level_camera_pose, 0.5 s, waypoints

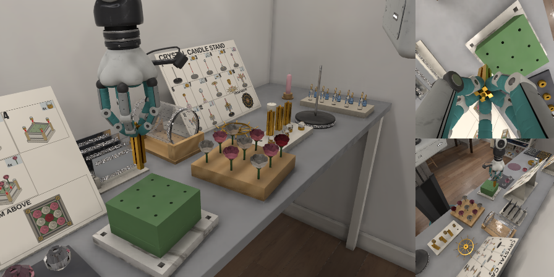R -145 223 553, 1 100 1, -57 1 -82, 12, tips 0 -15 146, 14 -4 145, 7 12 145, -7 12 145, -14 -4 145. Base. Camera 431, -1 41 91, 100 3 0
R464556388501600501443501418012t500500500i500500500m500500500r500500500l500500500 B500500500

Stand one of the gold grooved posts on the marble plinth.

R446562368500600500445500416020t500529478i467509472m486471475r514469473l535509471
